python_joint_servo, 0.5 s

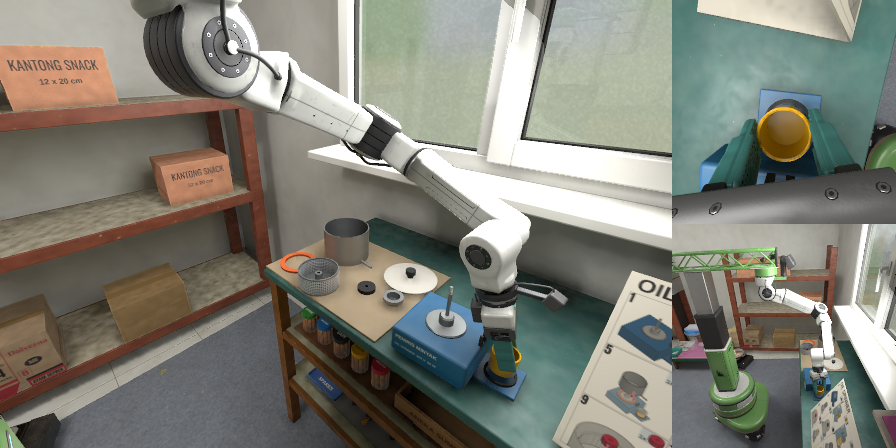R joints -1 68 114 87 -60 -50 155, 629 -383 71, 8 -29 -95, -97 -25 0, 48. Torso joints 525. Base. Camera 91 -445 562, 66 61 -43, 67 -74 -2
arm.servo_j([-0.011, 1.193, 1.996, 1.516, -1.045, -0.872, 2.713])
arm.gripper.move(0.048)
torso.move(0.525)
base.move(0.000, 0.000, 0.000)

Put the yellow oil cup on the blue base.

arm.servo_j([-0.001, 1.162, 2.007, 1.471, -1.030, -0.845, 2.727])
arm.gripper.move(0.044)
